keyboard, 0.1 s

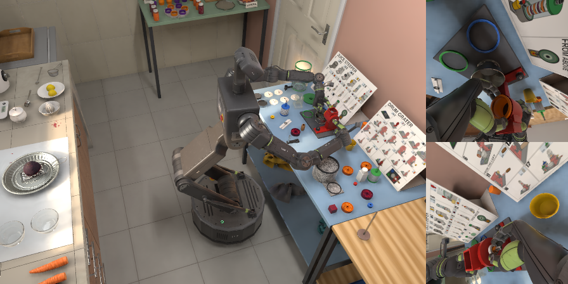R 734 1455 1561, -30 4 95, 69 70 19, 18, tips 15 29 124, 24 61 125, 6 62 125, -10 43 56, -22 42 51. L 705 1454 1652, 29 2 -96, 25 -97 6, 49, tips 15 -15 124, 24 -80 125, 6 -79 125, -10 -43 56, -22 -41 51. Base. Camera 1569, 0 72 69, 100 0 0

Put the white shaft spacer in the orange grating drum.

R> x15 L> x15
